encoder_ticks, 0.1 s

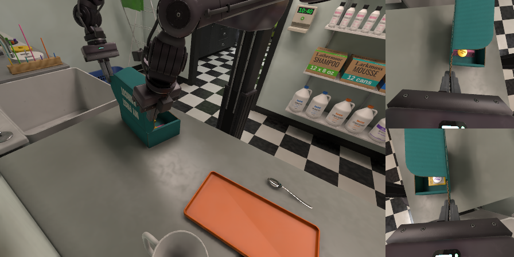R joints 90 33 -110 68 -57 26 41, 590 -153 167, -3 39 -92, 100 -1 -3, 2. L joints 89 31 -109 67 -57 25 40, 593 142 167, -2 -39 -92, -100 1 2, 2. Torso joints 935. Base. Camera 817 527 475, -57 -54 -62, -74 67 9
3066,2418,792,2818,1400,2343,2518,2,3058,2404,806,2807,1397,2337,2508,2,935,0,0,2048

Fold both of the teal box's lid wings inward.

3060,2443,810,2859,1407,2305,2560,0,3051,2427,824,2843,1401,2306,2547,1,935,0,0,2048
